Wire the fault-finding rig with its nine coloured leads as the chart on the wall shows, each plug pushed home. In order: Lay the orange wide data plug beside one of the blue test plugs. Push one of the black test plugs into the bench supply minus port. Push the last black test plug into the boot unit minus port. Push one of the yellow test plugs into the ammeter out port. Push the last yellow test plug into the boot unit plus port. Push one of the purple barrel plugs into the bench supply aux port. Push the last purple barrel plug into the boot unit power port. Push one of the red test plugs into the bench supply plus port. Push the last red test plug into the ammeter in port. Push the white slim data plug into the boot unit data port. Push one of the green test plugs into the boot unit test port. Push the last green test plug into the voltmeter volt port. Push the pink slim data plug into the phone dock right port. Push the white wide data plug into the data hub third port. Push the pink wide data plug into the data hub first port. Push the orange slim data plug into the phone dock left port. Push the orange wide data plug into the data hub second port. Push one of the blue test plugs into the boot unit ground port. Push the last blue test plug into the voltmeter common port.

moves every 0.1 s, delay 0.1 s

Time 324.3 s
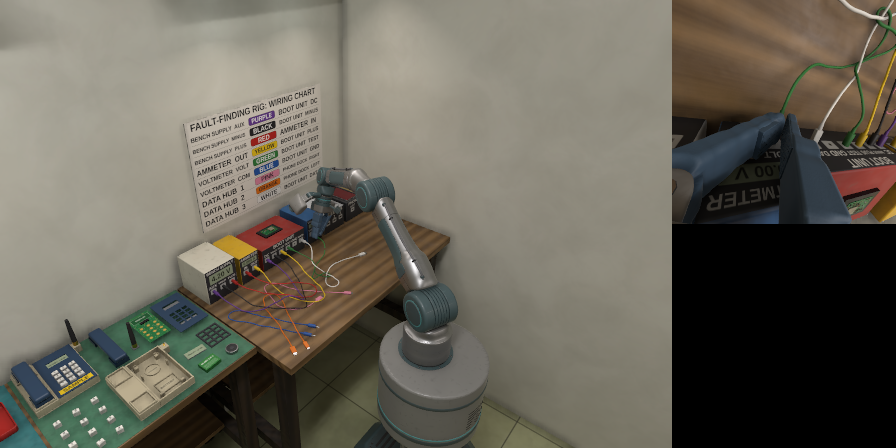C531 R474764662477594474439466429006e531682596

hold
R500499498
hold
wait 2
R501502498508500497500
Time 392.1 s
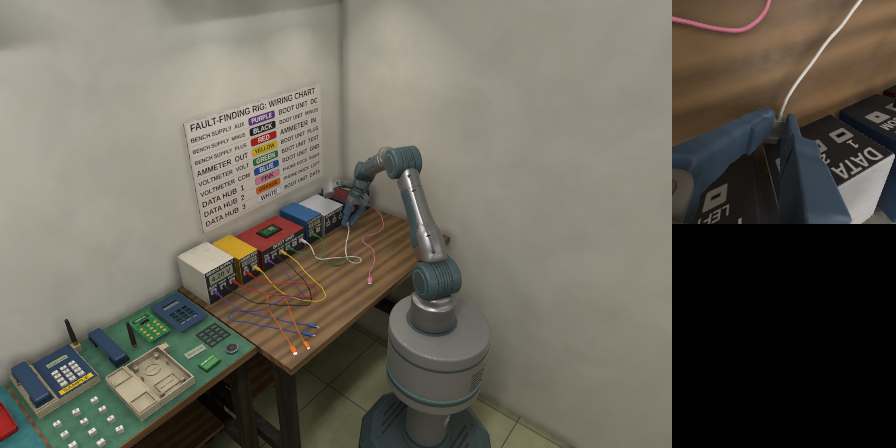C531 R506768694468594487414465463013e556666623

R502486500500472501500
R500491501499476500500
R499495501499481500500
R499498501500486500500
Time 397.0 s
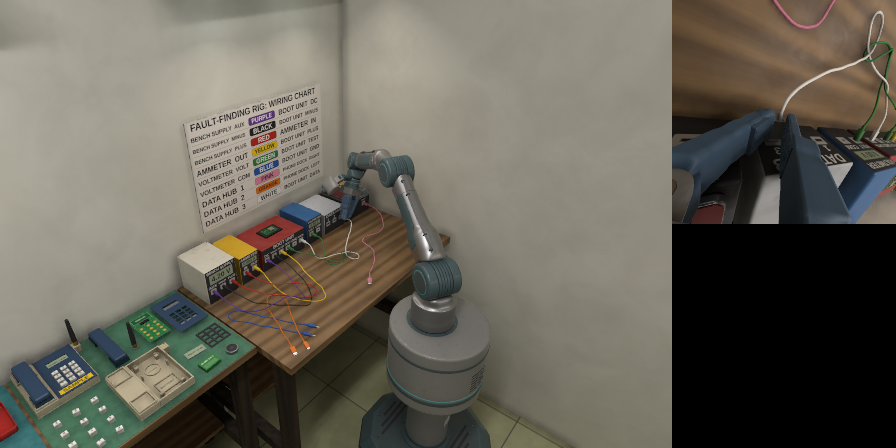C531 R504764698475592469441460430013e552678633

R496499503
hold
hold
R500499499
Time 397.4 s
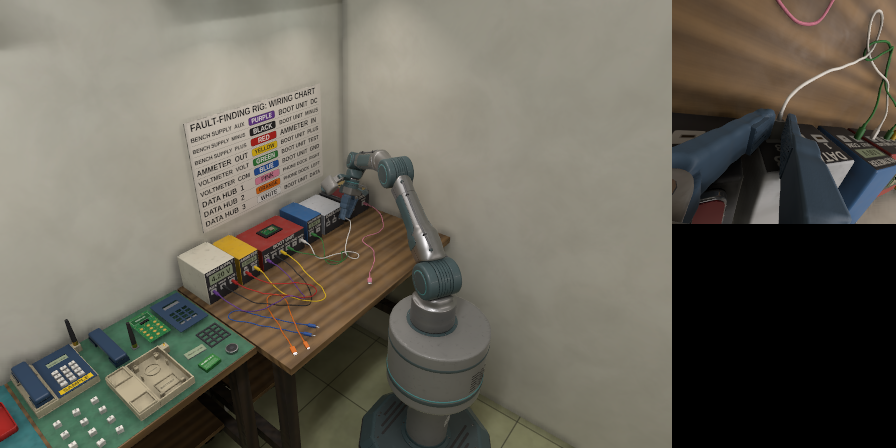C531 R504764698475592469441460430013e551679633

R503499497500500500500
R503499496
hold
hold
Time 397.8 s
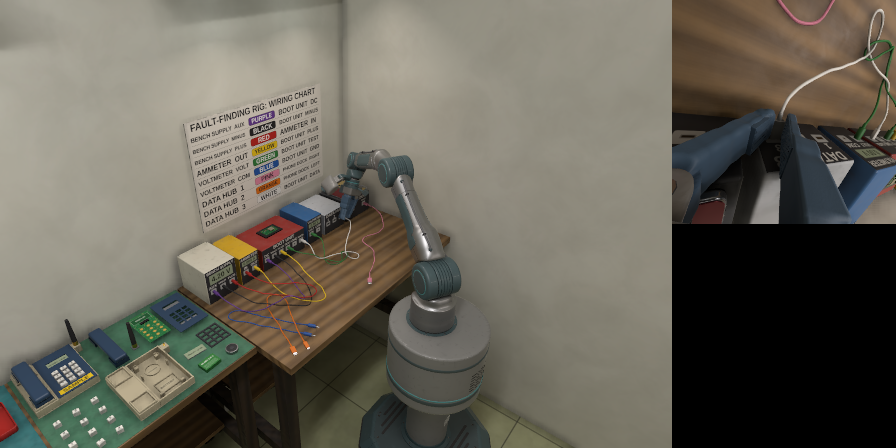C531 R504764698474592469441460430013e552678633

R501499498
R500499499
hold
hold
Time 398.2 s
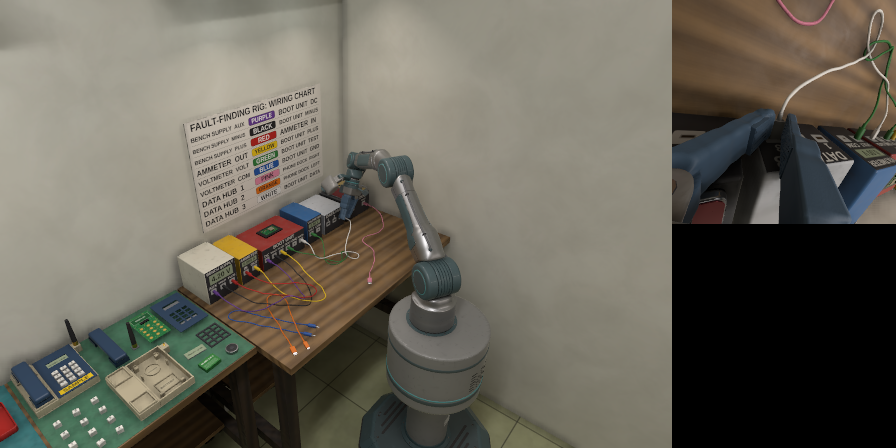C531 R504764698475592469441460430013e551678633

R501499498
R502499498
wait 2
R502499498500500500514
R501499498500500500510
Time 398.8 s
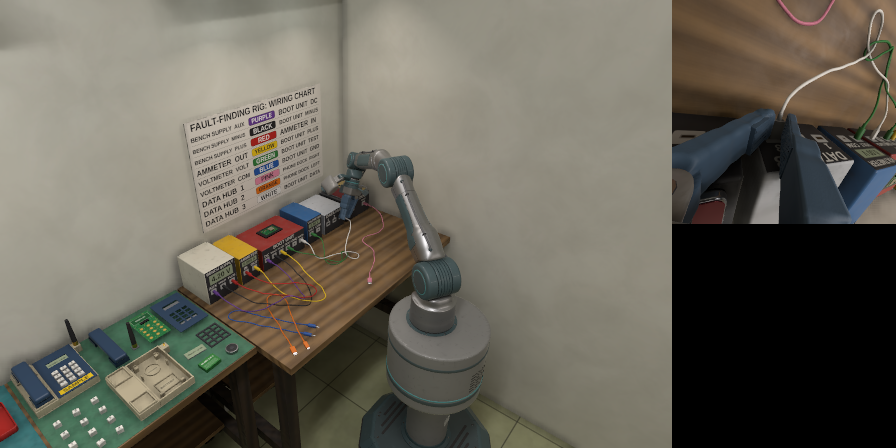C531 R504764698475592469441460430013e552678633

R500498497
hold
R499498498
hold
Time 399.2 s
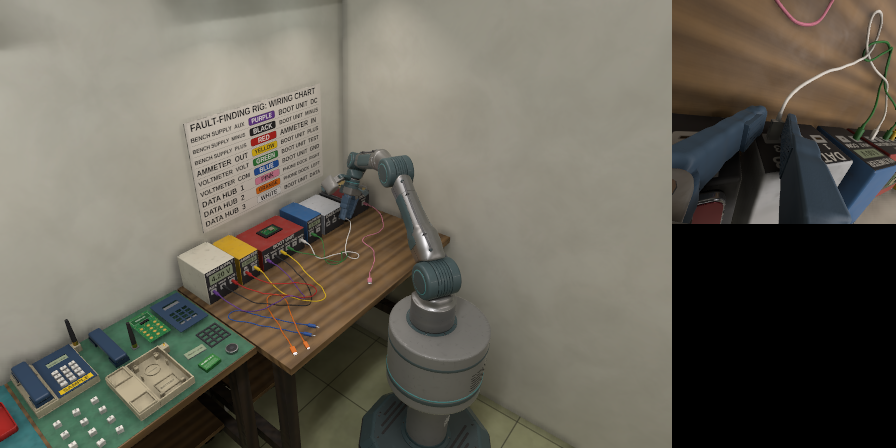C531 R504763698474591469441460430023e552678633

hold
hold
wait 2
R502483496500499500509
R505468489500498500500
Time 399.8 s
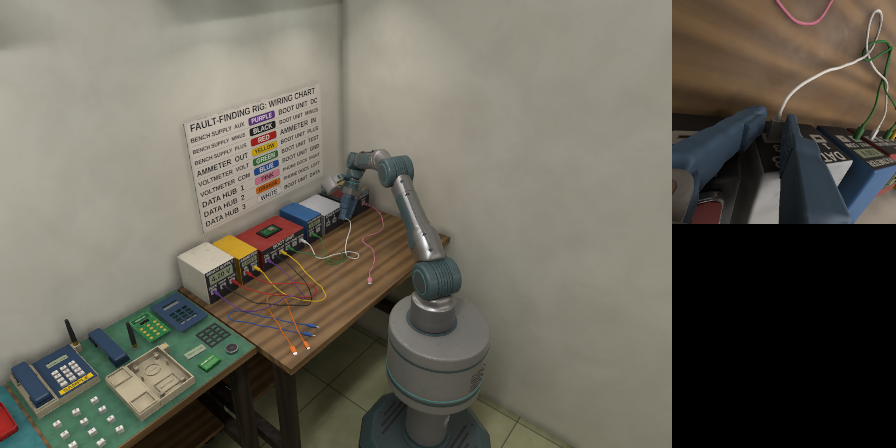C531 R503763698475591469441460430023e551678633

R511461471501491500500
R515466453501482500500
R516475442501471500500
R517486440501462499500
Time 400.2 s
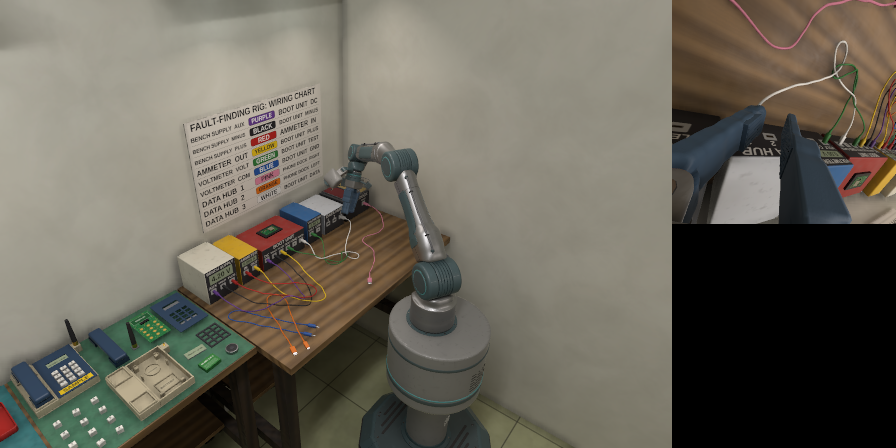C531 R508749684480592466455461420032e554663619

R517494441501458499500
R517497443500456499500
R517498444500456499500
R516499445501456499500
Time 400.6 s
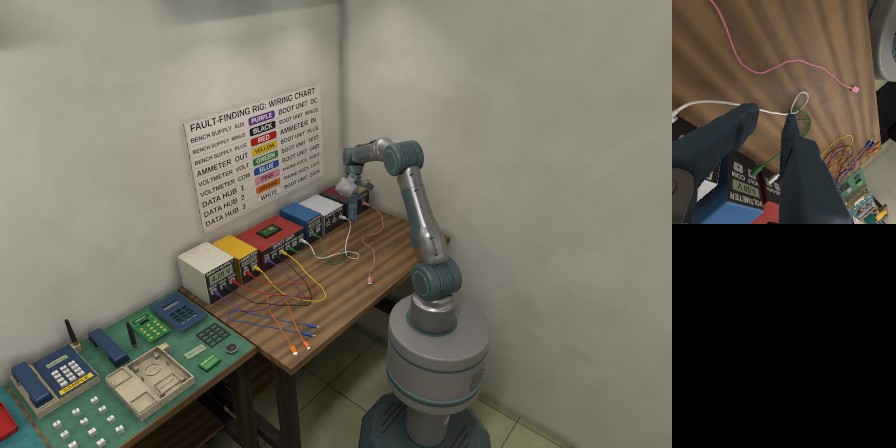C531 R515747662500593463502463407032e554654607

R516499445501456500500
R516499445500456500500
R515499446500456500500
R515501446501456500500
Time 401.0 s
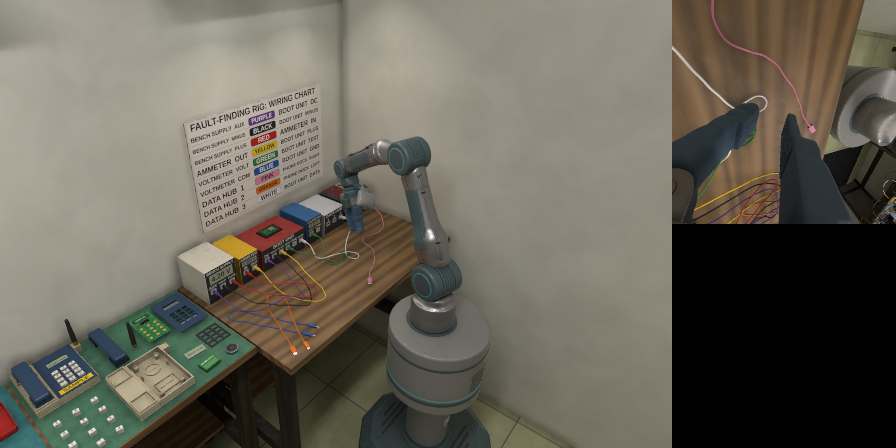C531 R522747637524594474564465432032e558643583

R515508445500457501500
R515516445500460501500
R513529449500469500500
R512537455499480500500
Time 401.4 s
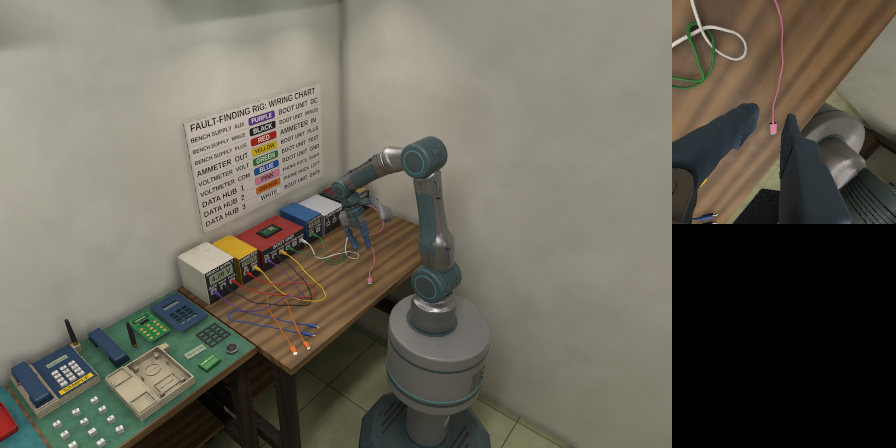C531 R528751617532594492591467475032e565639569

R508537470499490500500
R504529485
R502516495
hold
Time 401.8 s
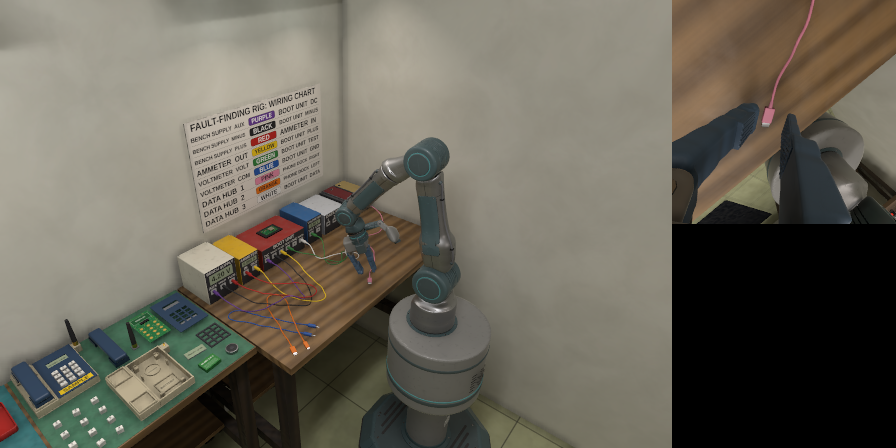C531 R531766603534594499594466494032e564639566

R501499499
hold
hold
hold
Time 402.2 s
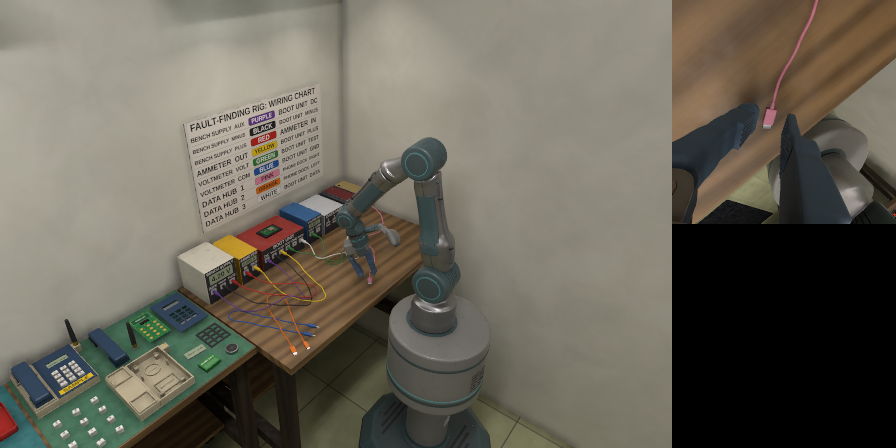C531 R531767603534594498594466493032e563639567

R500499501
hold
hold
hold
R501505500500499501485
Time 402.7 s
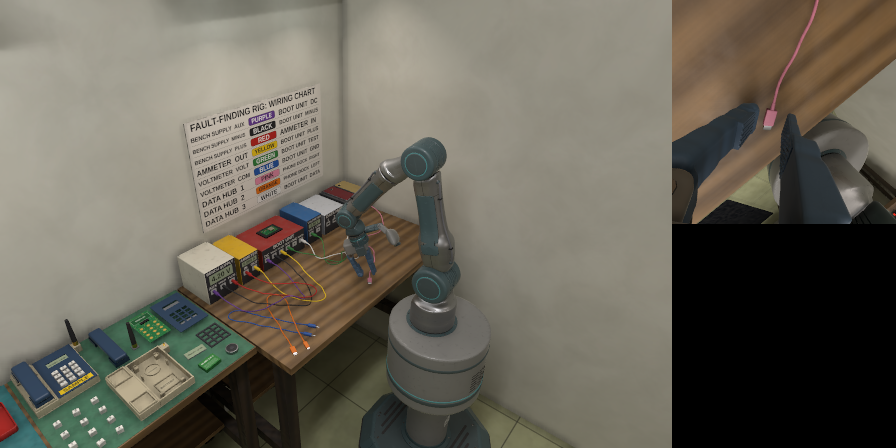C531 R531767603534594498594466493032e563639567

R501511500
R501513499
R500512499
R500510499
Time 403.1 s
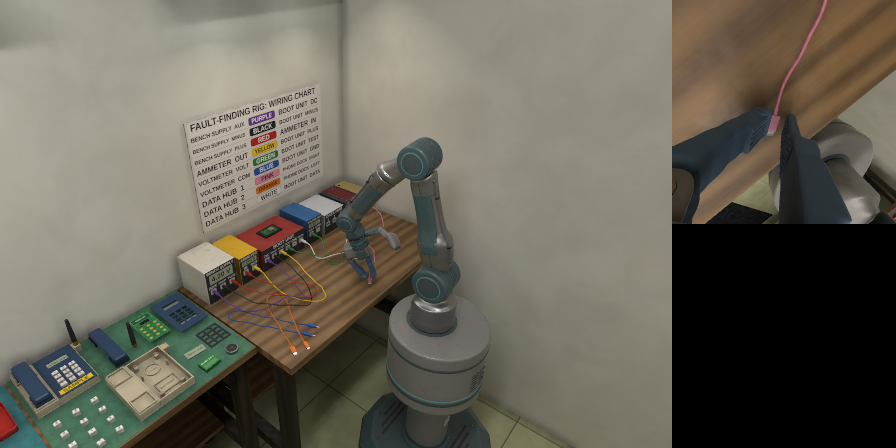C531 R531772603533594498594467494017e560639569

R501508500
R501506500500500500500
R501505500
R501503499
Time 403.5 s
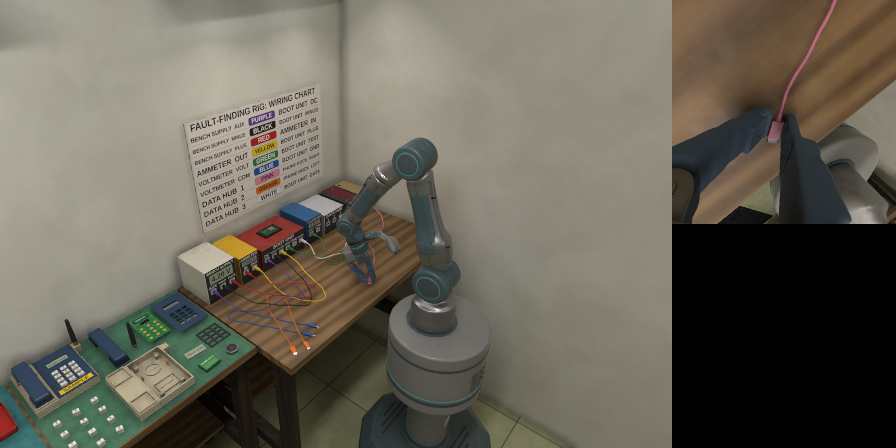C531 R531775604533594498594467494016e557640571

hold
R502502499500500500495
hold
hold
hold
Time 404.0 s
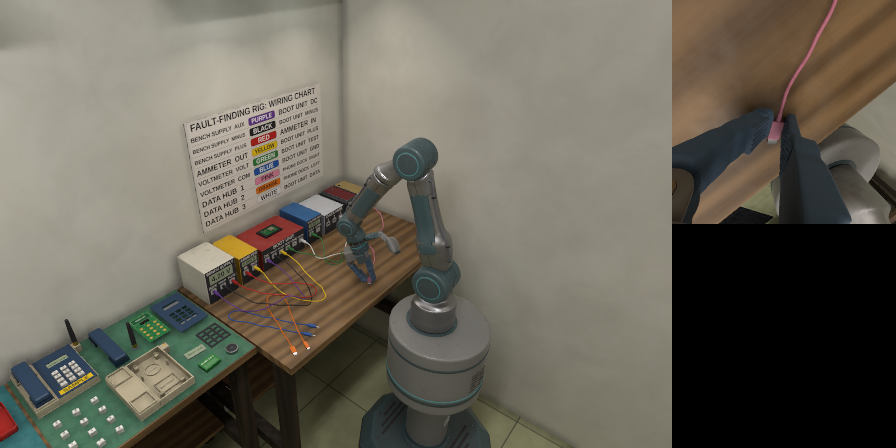C531 R531776604532595498594468494014e557640571

hold
hold
R501486500
R500470503500502499500
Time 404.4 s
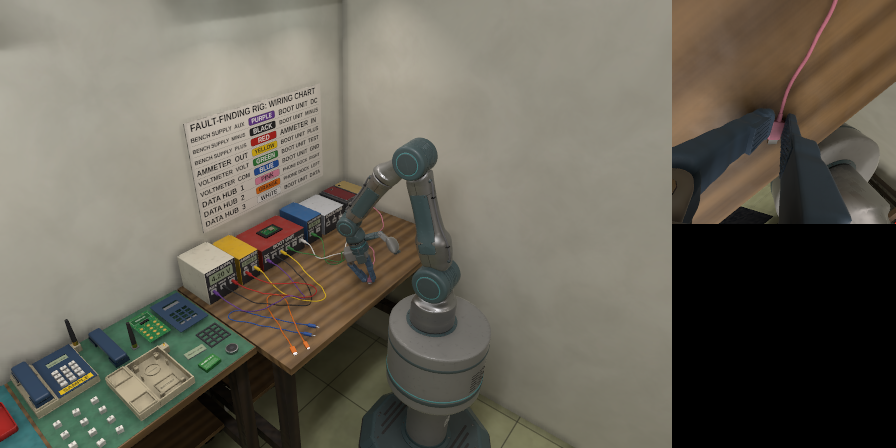C531 R531774604533594498594467494013e558640570

R496454512500510499500
R491447523500520499500
R487451532499531499500
R485461537499538499500
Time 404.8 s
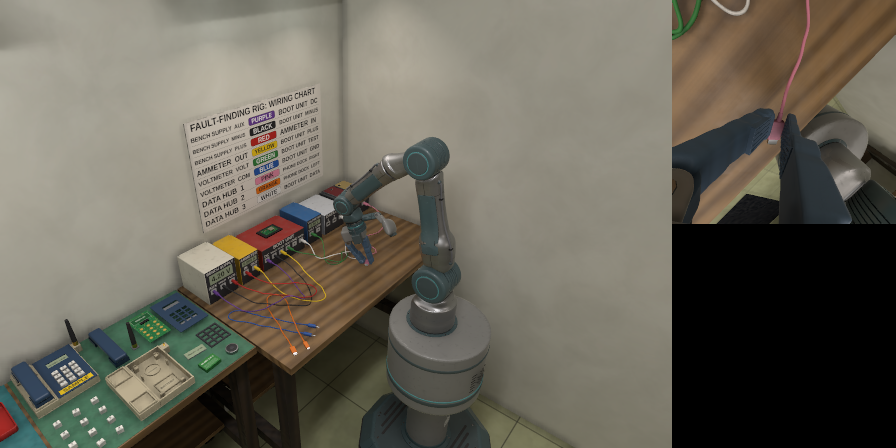C531 R527754612532594489589466469013e564639569

R483476541499542499500
R482486543499544498500
R481494544499544498500
R481498545499543499500
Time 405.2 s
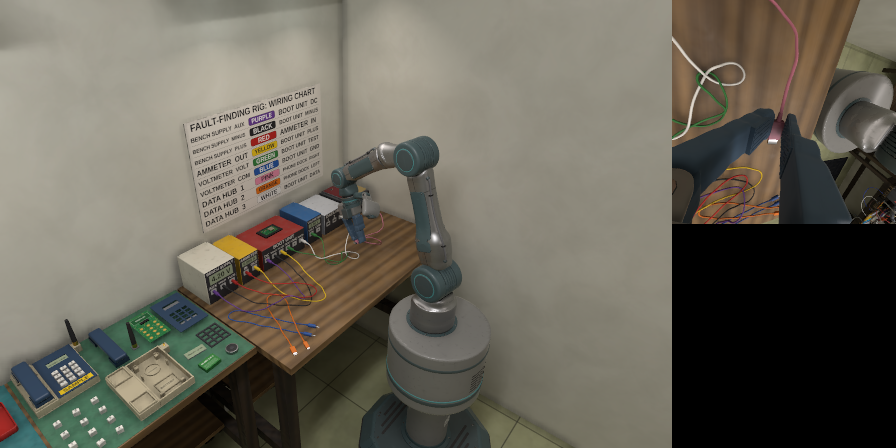C531 R519747630521593470553464423013e557643584

R481500545500543500500
R480500546500543500500
R479501546500543500500
R479504546499543501500
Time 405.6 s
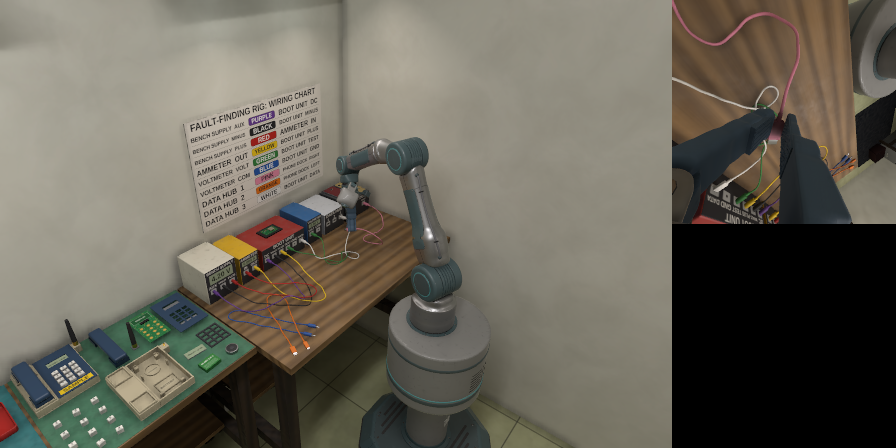C531 R512747647502593463504462407013e555648596

R478511547499543501500
R477520549500541501500
R475528548501533501500
R474531543501522501500
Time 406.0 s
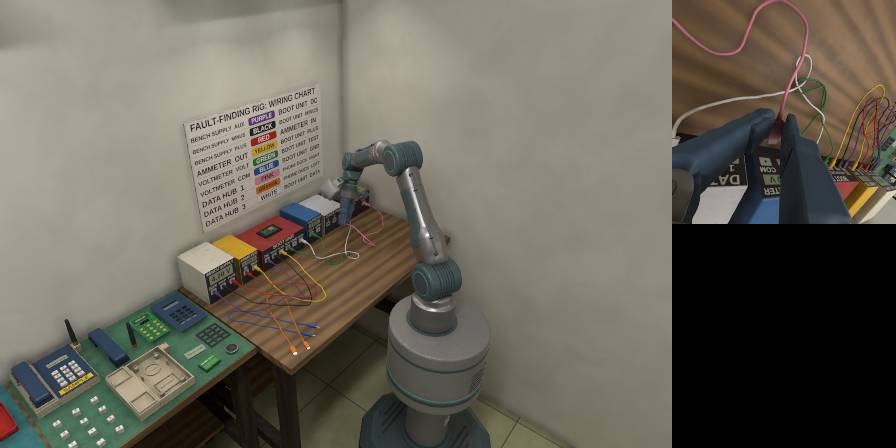C531 R501755671478592467447461425013e552659613

R476527531501511501500
R482519519501504501500
R490508508
hold
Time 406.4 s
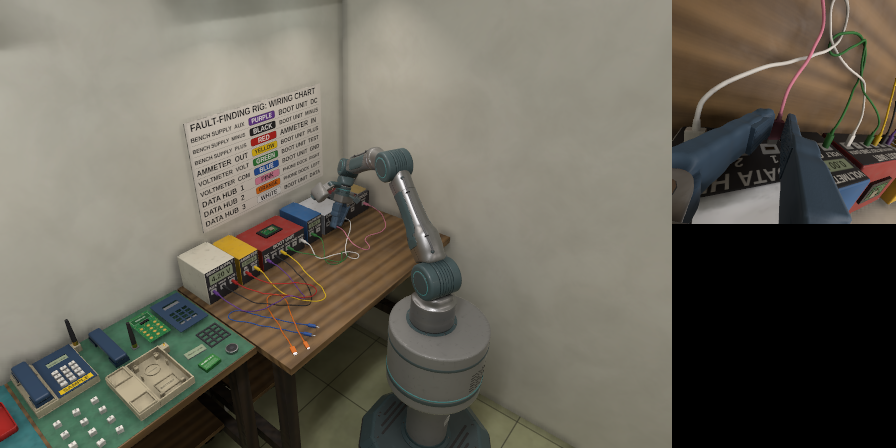C531 R494764680475592469440460430013e548667621

hold
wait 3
R500499498
hold
hold
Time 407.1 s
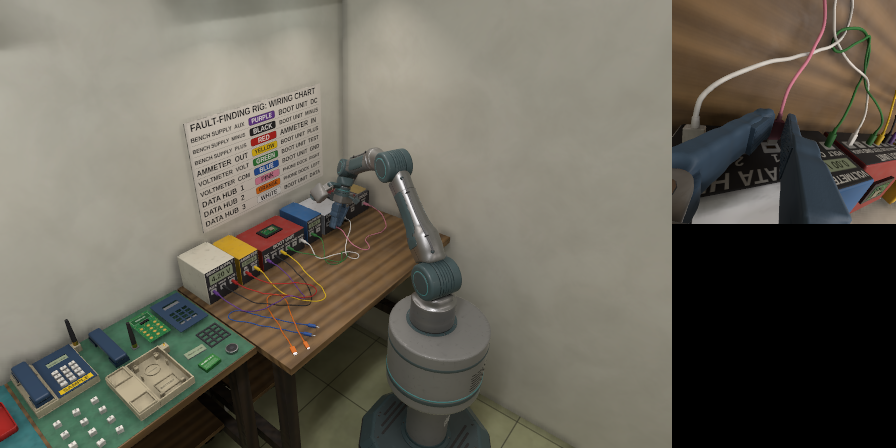C531 R493764680474592470440461430013e548667621

hold
R499498499
R498498500
R497499501
R497499501
R498499501
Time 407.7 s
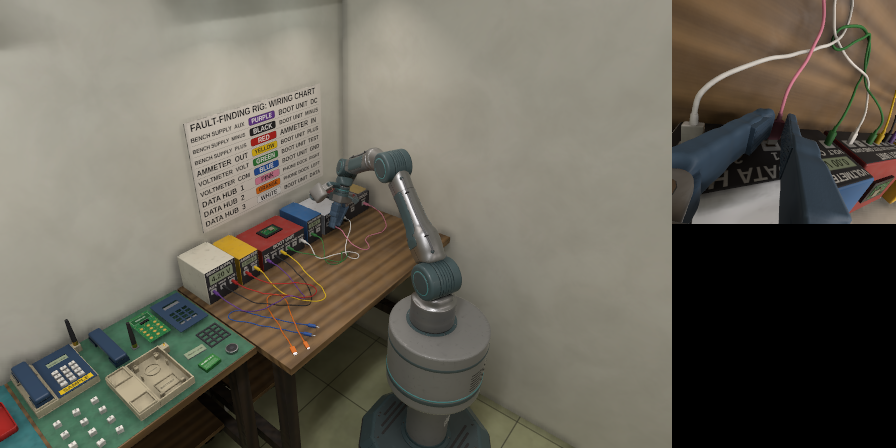C531 R492764681474592470440461430013e547668622

R498499501
R498499501
R498499501
R500499499
